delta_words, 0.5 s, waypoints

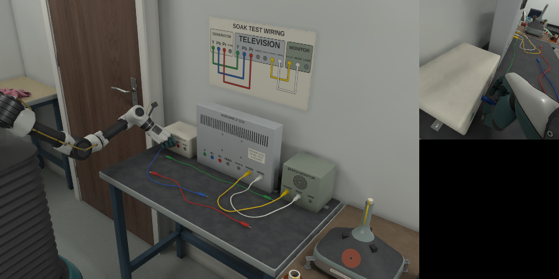R -192 882 1711, 25 90 35, 81 1 -58, 11, tips 18 28 107, 18 65 108, 6 43 72, -10 40 63, -21 39 57. Base. Camera 1703, 0 44 90, 100 0 0

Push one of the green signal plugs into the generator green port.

R left 20 up 32 near 28 ccw 3 close 1t500501500i500499500m500500502r500500503l500500502 B500500500
